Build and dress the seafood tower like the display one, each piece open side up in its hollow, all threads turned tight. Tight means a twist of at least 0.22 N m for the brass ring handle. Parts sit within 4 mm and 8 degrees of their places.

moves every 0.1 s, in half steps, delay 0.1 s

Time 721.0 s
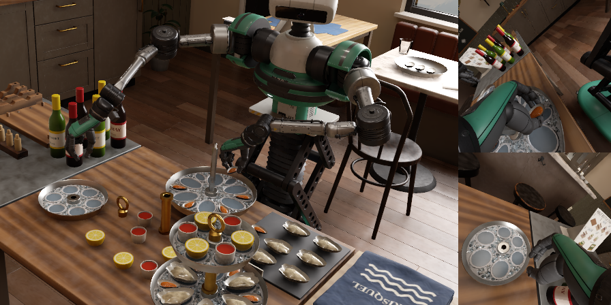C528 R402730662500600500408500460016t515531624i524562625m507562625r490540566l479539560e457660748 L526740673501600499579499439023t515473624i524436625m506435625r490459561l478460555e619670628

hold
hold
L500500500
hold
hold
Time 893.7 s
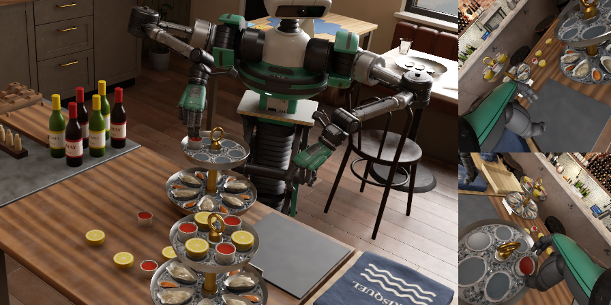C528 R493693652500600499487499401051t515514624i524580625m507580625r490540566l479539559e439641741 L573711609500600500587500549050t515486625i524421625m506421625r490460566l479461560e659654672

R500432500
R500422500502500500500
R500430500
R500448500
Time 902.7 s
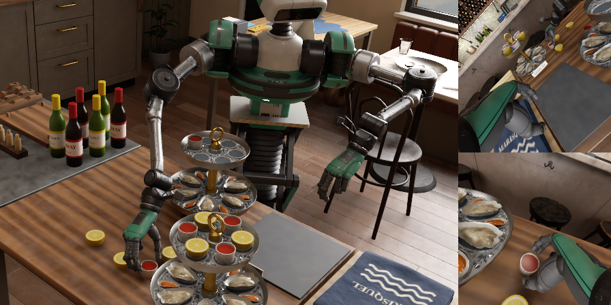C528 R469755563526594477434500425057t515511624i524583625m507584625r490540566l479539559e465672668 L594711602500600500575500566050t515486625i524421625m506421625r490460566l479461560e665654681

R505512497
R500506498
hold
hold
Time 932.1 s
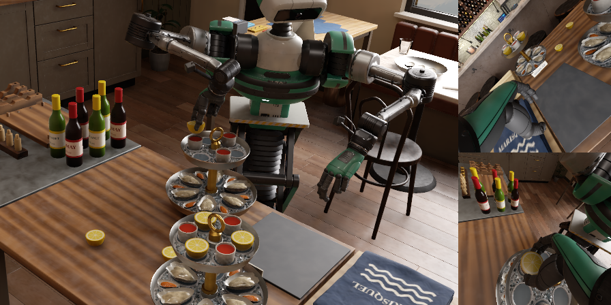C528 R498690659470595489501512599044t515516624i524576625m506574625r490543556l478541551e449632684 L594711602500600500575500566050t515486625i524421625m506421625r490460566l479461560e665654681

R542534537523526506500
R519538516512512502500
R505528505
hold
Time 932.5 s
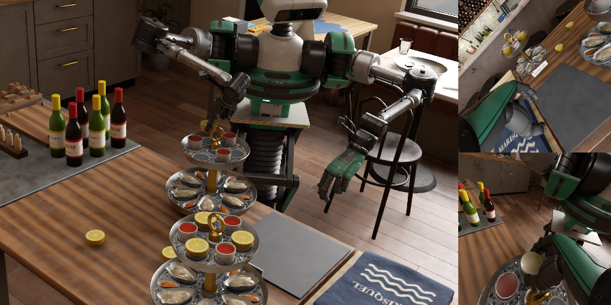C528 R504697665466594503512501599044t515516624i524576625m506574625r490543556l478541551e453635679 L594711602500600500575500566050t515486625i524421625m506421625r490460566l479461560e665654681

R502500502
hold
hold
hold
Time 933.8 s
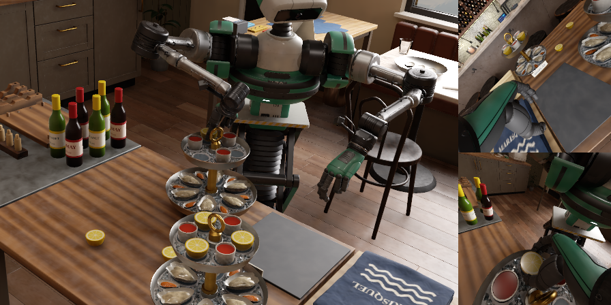C528 R504703665467594503513501599044t515516624i524576625m506574625r490543556l478541551e453637678 L594711602500600500575500566050t515486625i524421625m506421625r490460566l479461560e665654681

hold
hold
hold
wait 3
Rt500505500i500498500m500498500
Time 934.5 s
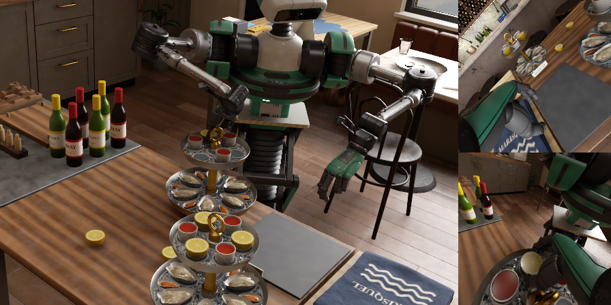C528 R504704665467594503513501599044t515516624i524576625m506574625r490543556l478541551e453637678 L594711602500600500575500566050t515486625i524421625m506421625r490460566l479461560e665654681

R500498500t501500500i500499500m500499500
Rt500499500i500501500m500501500
Rt500499500i500502500m500502500
R500498500t500498500i500503500m500503500
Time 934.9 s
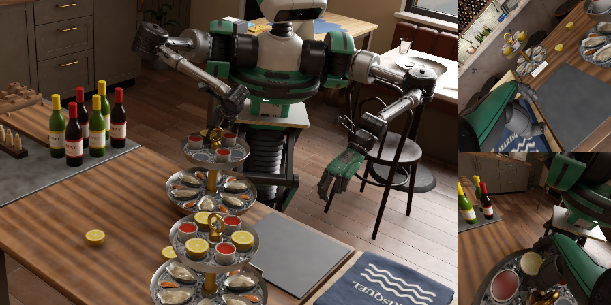C528 R504704665467594503513501599048t515514625i524577626m506576626r490543556l478541551e453637678 L594711602500600500575500566050t515486625i524421625m506421625r490460566l479461560e665654681

R500496500t500498500i500503500m500503500
R500490500t500495500i500506500m500507500r500500503l500500502
R500482500t500497500r500499504l500499503
R500476500r500498507l501497504
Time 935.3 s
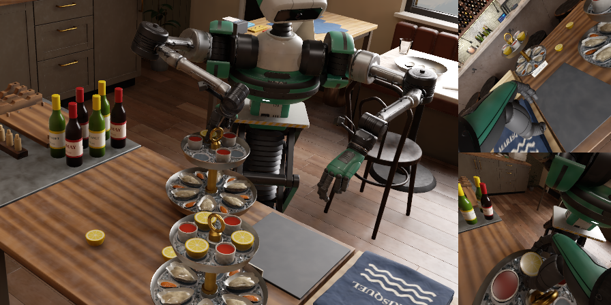C528 R504701665467594503513501599058t515510625i524583626m507583626r490542559l478541553e453637679 L594711602500600500575500566050t515486625i524421625m506421625r490460566l479461560e665654681

R502474500l501498505
R500476500r500501503l500500503e501486504
R500480500r500500502l500500503
Rr500500502
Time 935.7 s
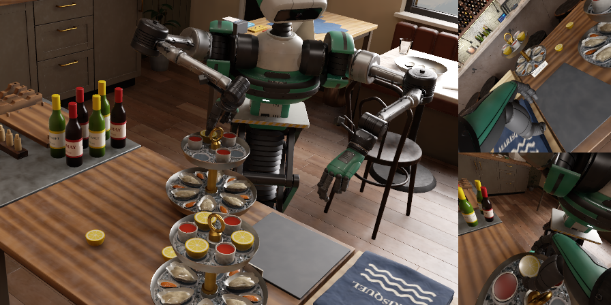C528 R504697665467594503513501599059t515509625i524584626m507584626r490541564l478539558e452634680 L594711602500600500575500566050t515486625i524421625m506421625r490460566l479461560e665654681

hold
Rr500499501l501500501
Rr500499501
hold
R500498502
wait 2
R500500500
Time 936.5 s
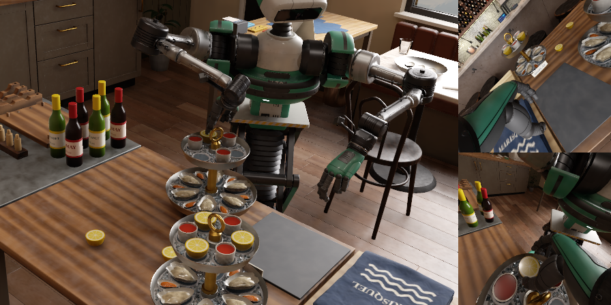C528 R504696665467594503513501599059t515509625i524584626m507584626r490540566l479539559e452634680 L594711602500600500575500566050t515486625i524421625m506421625r490460566l479461560e665654681

hold
R498498500t500497500i500503500m500504500
R488482498498498502500
R476468489494492501500i500503500
R463470460494476499500
R456484433497460495500e508484500
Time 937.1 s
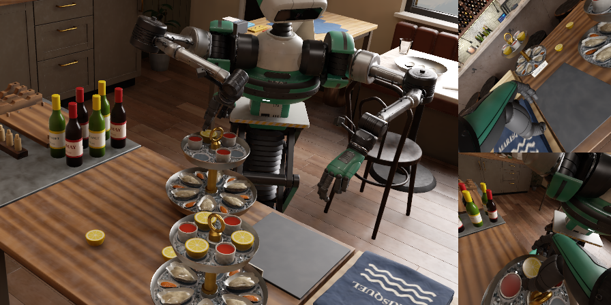C528 R500692661467594497505504600065t515507625i524587626m507587626r490540566l479539559e451633682 L594711602500600500575500566050t515486625i524421625m506421625r490460566l479461560e665654681

R456496412499448494500e518480491
R455506406500442492500e523480488
R451512405502442492500e518482491
R444516410503442493500e509496494
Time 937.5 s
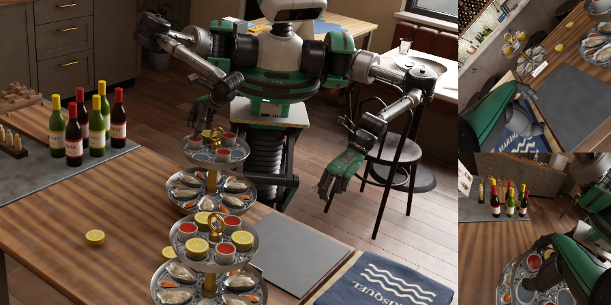C528 R488693639478596485462505592066t515507625i524587626m507587626r490540566l479539559e455629680 L594711602500600500575500566050t515486625i524421625m506421625r490460566l479461560e665654681

R435518416503440493500e496508499
R428522421506440491500e487514506
R423524426508442491500e484512509
R420530430507444493500e482520509
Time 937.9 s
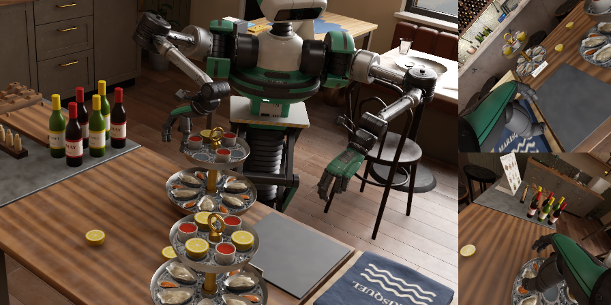C528 R475697624490598483431505572066t515507625i524587626m507587626r490540566l479539559e453632681 L594711602500600500575500566050t515486625i524421625m506421625r490460566l479461560e665654681

R419534434507442495500e478528510
R420546440509442496500e480528508
R425554445509440498500
R428564450508440500500e480534510
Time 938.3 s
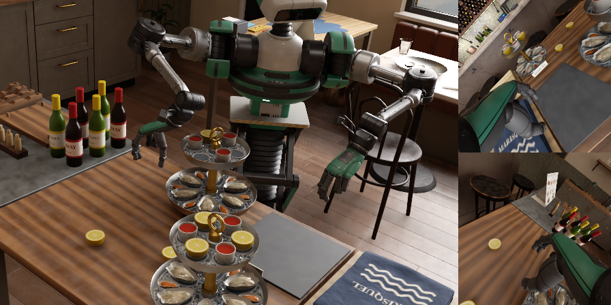C528 R457707610500599488405504532066t515507625i524587626m507587626r490540566l479539559e449637682 L594711602500600500575500566050t515486625i524421625m506421625r490460566l479461560e665654681

R433572455508440502500e475550512
R437578459506442501500e473560513
R436582463504442501500e479552516
R438584464504442503500
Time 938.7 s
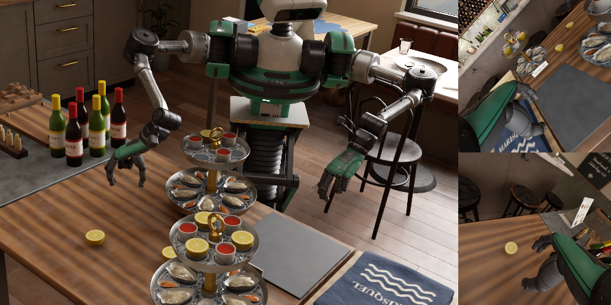C528 R445722603503600494400502496066t515507625i524587626m507587626r490540566l479539559e444648685 L594711602500600500575500566050t515486625i524421625m506421625r490460566l479461560e666655681

R440580462504442503500
R442584464503442505500e495542503
R445584467503446505500e500544500
R452580473501454504500
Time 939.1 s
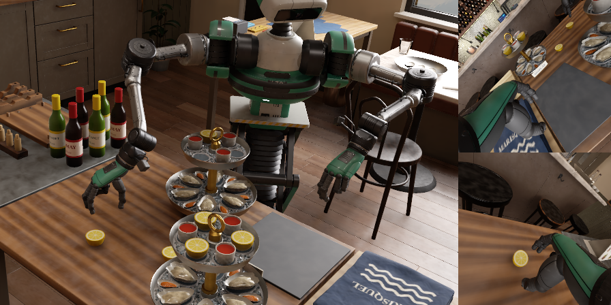C528 R432739595501600499410501457066t515507625i524587626m507587626r490540566l479539559e444656685 L594711602500600500575500566050t515486625i524421625m506421625r490460566l479461560e665654681

R471568482500470502500
R487552493500486502500
R498528498
R500510500
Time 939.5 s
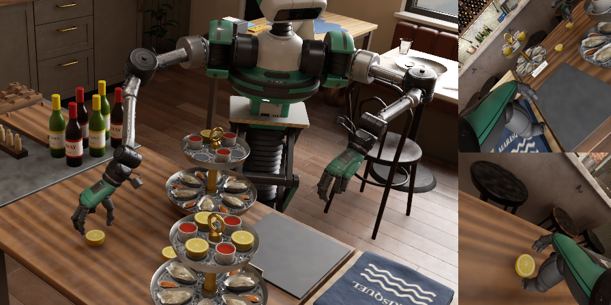C528 R428750593500600499417500444066t515507625i524587626m507587626r490540566l479539559e446661682 L594711602500600500575500566050t515486625i524421625m506421625r490460566l479461560e665654681

hold
hold
hold
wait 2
R502506500
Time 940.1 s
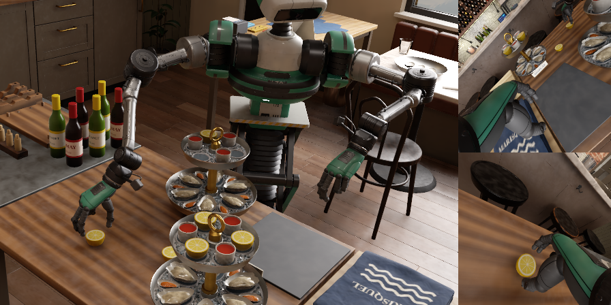C528 R428750593500600499417499444066t515507625i524587626m507587626r490540566l479539559e446661682 L594711602500600500575500566050t515486625i524421625m506421625r490460566l479461560e665654681

R502516500500498498500
R502526500
R500528500
R500524498
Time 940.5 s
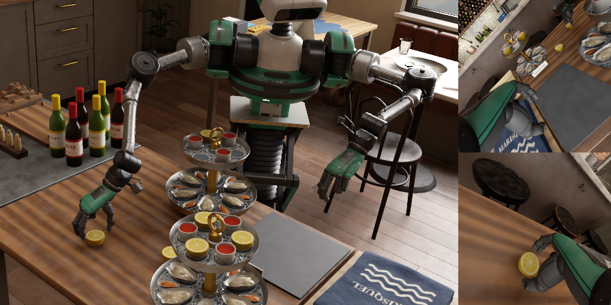C528 R428755593501600499417500444066t515507625i524587626m507587626r490540566l479539559e447664681 L594711602500600500575500566050t515486625i524421625m506421625r490460566l479461560e665654681

R500518500
hold
hold
R500500500
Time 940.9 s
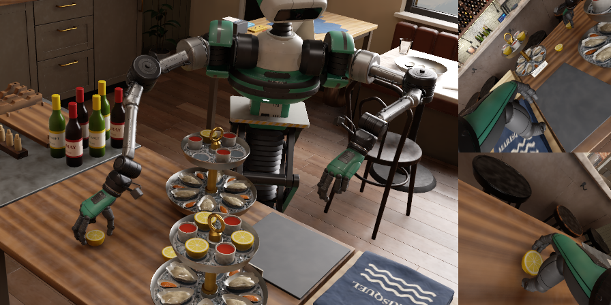C528 R428758592500600499417500444066t515507625i524587626m507587626r490540566l479539559e448665680 L594711602500600500575500566050t515486625i524421625m506421625r490460566l479461560e665654681

hold
Rt500502500i500498500m500497500
Rt500505500i500496500m500495500
Rm500495500
Rt500504500i500496500m500495500
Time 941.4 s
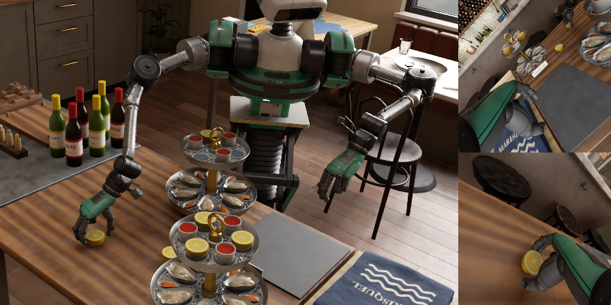C528 R428758592500600499417500444059t515510625i524585626m507584626r490540566l479539559e448665680 L594711602500600500575500566050t515486625i524421625m506421625r490460566l479461560e665654681

Rt500504500i500496500m500495500
Ri500495500m500495500
Rt500504500i500495500m500494500
Rt500504500i500495500m500494500
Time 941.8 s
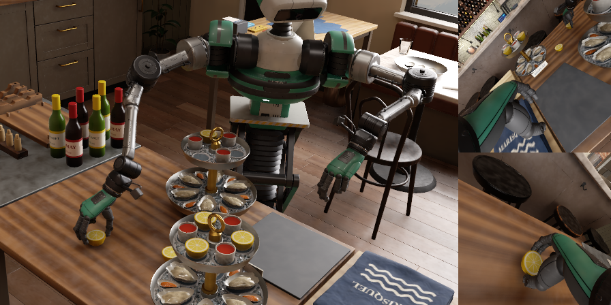C528 R428758592500600499417500444050t515514625i524579626m506578626r490540566l479539559e448665680 L594711602500600500575500566050t515486625i524421625m506421625r490460566l479461560e665654681

Rt499499500i500494500m500500499
Ri500494500
Rt500502499i500499499m500498499
Rt501509499i499499499m500495499r500500499l500500499
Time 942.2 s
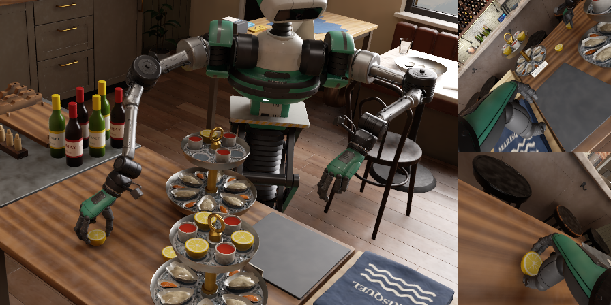C528 R428758592500600499417500444048t515512625i524574626m507577625r490540566l479539559e448665680 L594711602500600500575500566050t515486625i524421625m506421625r490460566l479461560e665654681

Rt501514498i499497499m500493499r500500497l500500497
Rt501512499
Rt501510499i500495499r500500497l501500497
Rr500500497
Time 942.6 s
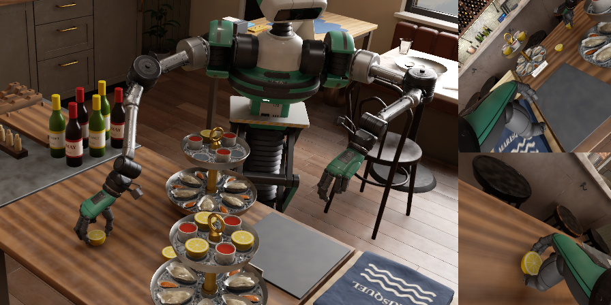C528 R428758592500600499417500444044t515516624i524575625m507575625r490540563l479539557e448665680 L594711602500600500575500566050t515486625i524421625m506421625r490460566l479461560e665654681

Rr500500497l501501498
hold
Ri499496500r500500497l500500498
R500494500
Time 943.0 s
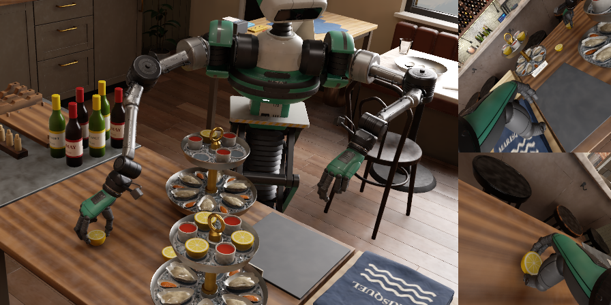C528 R428758592500600499417500444044t516516624i524574625m507575625r490540560l479540554e448665680 L594711602500600500575500566050t515486625i524421625m506421625r490460566l479461560e665654681

R502476500r500501497l500500498
R504454503
R511430508
R518412512r500501499l500501499
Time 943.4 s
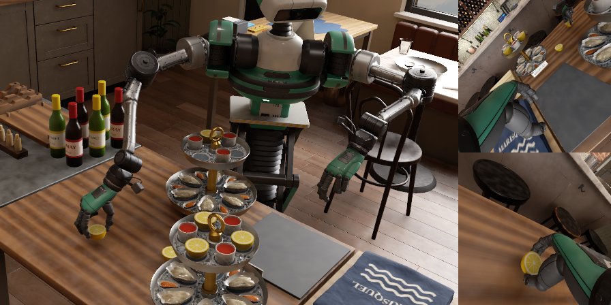C528 R429749593500600499417500444044t516516624i523574625m507575625r490541557l479540552e445660683 L594711602500600500575500566050t515486625i524421625m506421625r490460566l479461560e665654681

R526402515500498500500
R529400518
R531398518500498500500r499502499l500501500
R531398518
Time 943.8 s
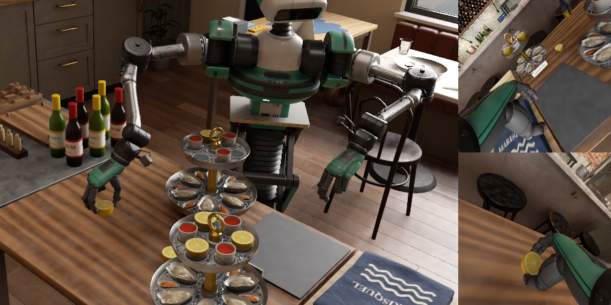C528 R435728597500600498418499443044t516516624i523574625m507575625r490542556l478541551e439653692 L594711602500600500575500566050t515486625i524421625m506421625r490460566l479461560e665654681

R531398518e485470528
R531400518502498498500e491472525
R535402521e492476523
R540406526502498500500e492482521
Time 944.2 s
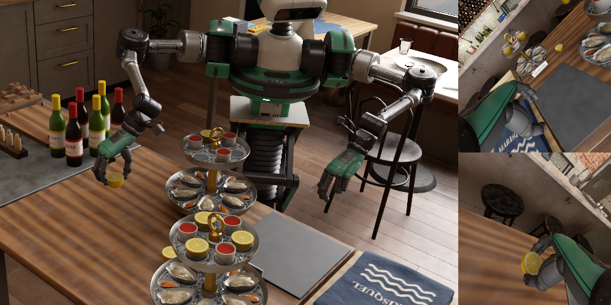C528 R443704602500600499419499442044t516516624i523574625m507575625r490543556l478542551e436647698 L594711602500600500575500566050t515486625i524421625m506421625r490460566l479461560e665654681

R555418533500498500500e495482517
R568432539
R578454548
R586472553502498500500
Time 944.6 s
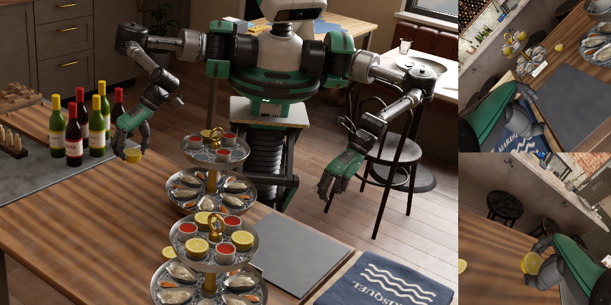C528 R458692611500600498419499441044t516516624i523574625m507575625r490543556l478542551e435644701 L594711602500600500575500566050t515486625i524421625m506421625r490460566l479461560e665654681

R589488558
R591496558502498498500
R591500556
R593500556e515484476
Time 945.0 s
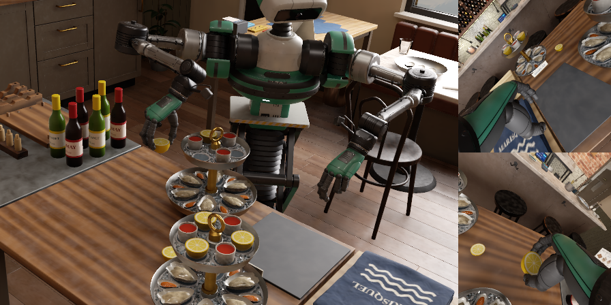C528 R474691621500600498420499440044t516516624i523574625m507575625r490543556l478542551e436643700 L594711602500600500575500566050t515486625i524421625m506421625r490460566l479461560e665654681

R593498558500498500500e517476475
R591500558
R588504553
R578512548502498498500
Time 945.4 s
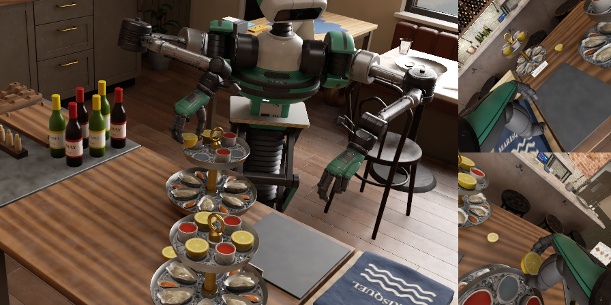C528 R493691633500600497420498439044t516516624i523574625m507575625r490543556l478542551e440638693 L594711602500600500575500566050t515486625i524421625m506421625r490460566l479461560e665654681

R551526532
R522534514
R505526505
hold
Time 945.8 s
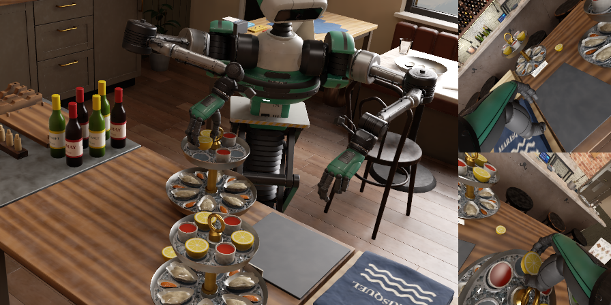C528 R500697637500600498421499439044t516516624i523574625m507575625r490543556l478542551e443639689 L594711602500600500575500566050t515486625i524421625m506421625r490460566l479461560e665654681

hold
hold
hold
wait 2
R498504500t499509499i500496499m499494498
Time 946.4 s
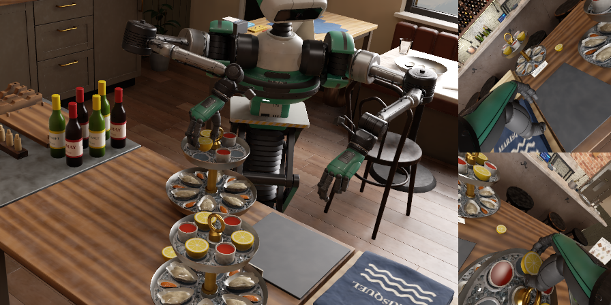C528 R500697637500600499421499439044t516516624i523574625m507575625r490543556l478542551e443639689 L594711602500600500575500566050t515486625i524421625m506421625r490460566l479461560e665654681

R498510500
R498516498
R498518498
R498518500
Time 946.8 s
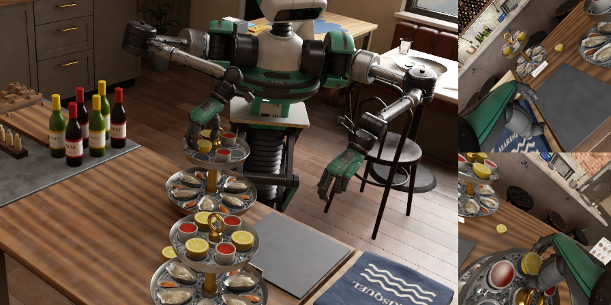C528 R500700637500600499421499439044t515515624i524574625m506574625r490543556l478542551e443640688 L594711602500600500575500566050t515486625i524421625m506421625r490460566l479461560e665654681

R498518500
R500514500
R500510500
hold
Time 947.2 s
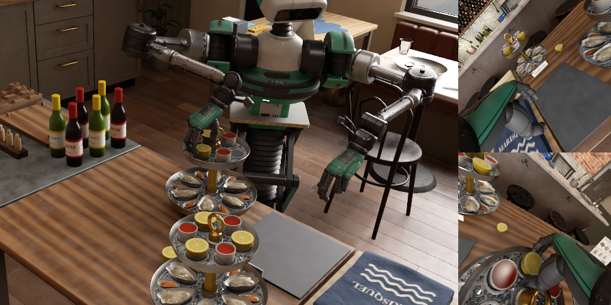C528 R500703637500600499421499439044t515515624i524574625m506574625r490543556l478542551e443641688 L594711602500600500575500566050t515486625i524421625m506421625r490460566l479461560e665654681

hold
hold
Rt501510499i500497500
hold
hold
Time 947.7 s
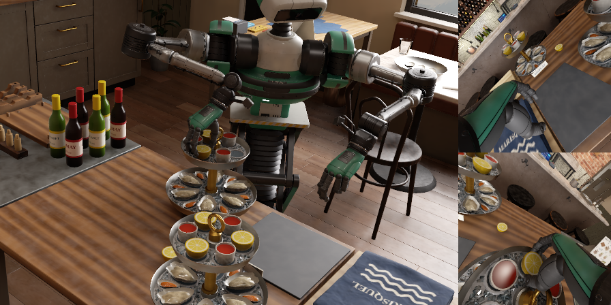C528 R500703637500600499421499439044t515515624i524574625m506574625r490543556l478542551e443641688 L594711602500600500575500566050t515486625i524421625m506421625r490460566l479461560e665654681

R500498502
R497498504
hold
R500500500502500500500
